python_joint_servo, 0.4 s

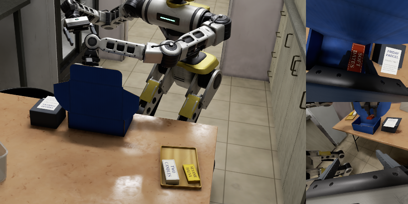R joints -35 51 56 121 -59 88 -56, 287 -332 838, 33 78 -53, 91 -40 -3, 110. L joints 79 -9 -72 51 -135 93 79, 585 -40 769, 37 16 -91, 41 -91 0, 39. Torso joints 225. Base. Camera 1599 925 1518, -74 -48 -48, -57 82 6
right.servo_j([-0.612, 0.882, 0.974, 2.120, -1.034, 1.544, -0.972])
right.gripper.move(0.110)
left.servo_j([1.371, -0.160, -1.256, 0.895, -2.357, 1.631, 1.375])
left.gripper.move(0.039)
torso.move(0.225)
base.move(0.000, 0.000, 0.000)

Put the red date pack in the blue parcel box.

left.servo_j([1.281, -0.168, -1.313, 0.846, -2.397, 1.523, 1.393])
left.gripper.move(0.037)
